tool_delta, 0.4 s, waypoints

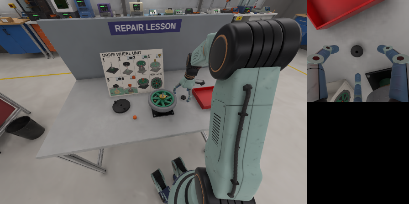R 214 508 521, 0 100 5, -67 4 -75, 105, tips 0 -60 147, 53 31 147, -53 31 147. Base. Camera 556, 0 75 66, 100 0 0

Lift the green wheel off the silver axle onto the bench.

R470552403517472533537t500478500i518511500m482511500
